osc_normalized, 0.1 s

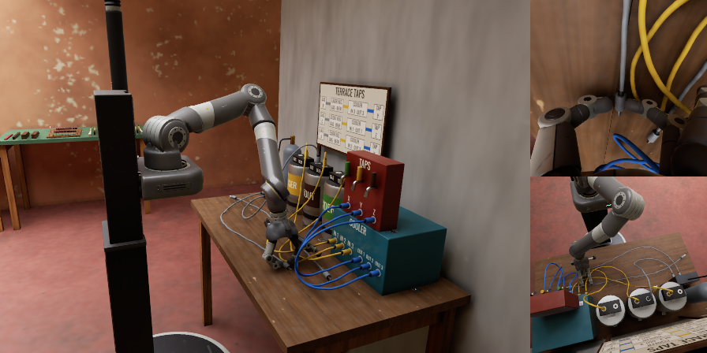R 426 -179 13, 11 -14 -98, 99 8 10, 18, tips 0 -22 158, 30 124 157, 0 20 160, -30 125 157. Base. Camera -150 -1258 696, 40 87 -28, 91 -41 2

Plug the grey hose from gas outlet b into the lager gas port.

[-0.044, -0.007, 0.024, 0.000, 0.000, 0.000, 0.76, 0.000, 0.000, 0.000, 0.000, 0.000, 0.000, 0.000, 0.000, 0.000, 0.000, 0.000, 0.000, 0.000, 0.000, 0.000]
